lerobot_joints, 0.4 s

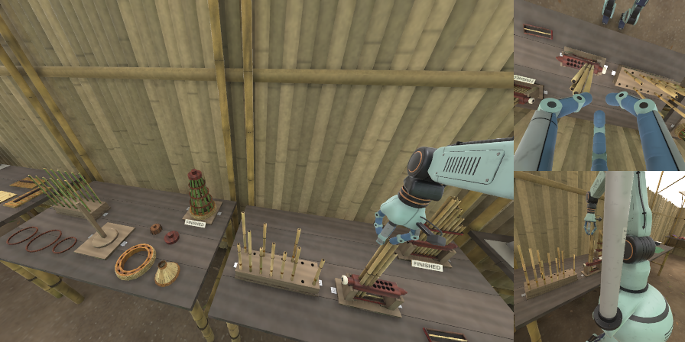R joints 12 10 101 3 64 -88, 438 -90 406, -1 2 -100, 26 97 2, 24, tips 0 -21 146, 17 10 146, -17 10 146. Torso joints 302. Base. Head 11 34. Camera 57 226 854, 82 16 -56, 19 -98 0
{"j1.pos": 12.4, "j2.pos": 10.3, "j3.pos": 100.8, "j4.pos": 2.6, "j5.pos": 63.8, "j6.pos": -88.4, "grip.pos": 17, "thumb_x.pos": 0.0, "thumb_y.pos": -21.2, "thumb_z.pos": 146.3, "index_x.pos": 16.7, "index_y.pos": 9.9, "index_z.pos": 145.9, "middle_x.pos": -17.0, "middle_y.pos": 10.0, "middle_z.pos": 146.0, "t1.pos": 302.5, "forward.pos": 0.0, "left.pos": 0.0, "turn_left.pos": 0.0, "pan.pos": 10.9, "tilt.pos": 33.8}

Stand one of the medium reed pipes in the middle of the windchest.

{"j1.pos": 0.0, "j2.pos": 9.7, "j3.pos": 106.0, "j4.pos": 1.1, "j5.pos": 58.8, "j6.pos": -76.8, "grip.pos": 23, "thumb_x.pos": 0.0, "thumb_y.pos": -24.3, "thumb_z.pos": 146.3, "index_x.pos": 20.6, "index_y.pos": 11.9, "index_z.pos": 146.5, "middle_x.pos": -21.0, "middle_y.pos": 12.4, "middle_z.pos": 146.4, "t1.pos": 302.5, "forward.pos": 0.0, "left.pos": 0.0, "turn_left.pos": 0.0, "pan.pos": 10.9, "tilt.pos": 33.8}
